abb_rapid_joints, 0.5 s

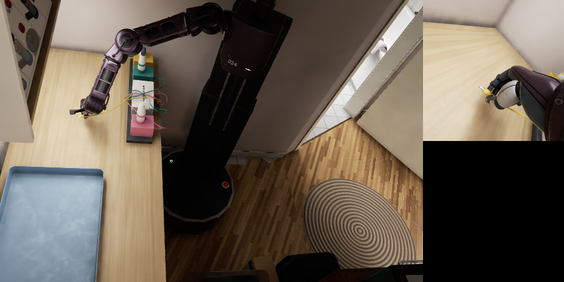R joints 47 57 -94 55 -113 73 -26, 329 -525 48, 4 -5 -100, -77 -64 0, 6, tips 13 31 104, 19 50 105, 5 50 105, -8 35 48, -18 34 43. Torso joints 888. Base. Camera 1213 37 1290, -64 -2 -77, -32 92 24
MoveAbsJ [46.5,56.8,-94.0,54.7,-113.3,72.5,-25.9], vmax, fine, tool0;
g_MoveTo 6.4;
Set_thumb [12.7,31.1,103.8];
Set_index [19.5,50.2,105.0];
Set_middle [5.0,50.0,104.6];
Set_ring [-8.2,34.9,47.7];
Set_little [-18.0,33.8,43.2];
Set_torso [887.6];
Set_base [0.0,0.0,0.0];

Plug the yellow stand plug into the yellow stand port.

MoveAbsJ [45.7,55.1,-94.2,51.4,-112.6,71.1,-27.0], vmax, fine, tool0;
g_MoveTo 0.0;
Set_thumb [14.9,49.8,95.8];
Set_index [18.0,40.4,101.4];
Set_middle [4.5,41.2,100.8];
Set_ring [-8.2,35.0,47.4];
Set_little [-17.7,33.8,43.2];
Set_torso [924.3];
Set_base [0.1,0.1,0.0];
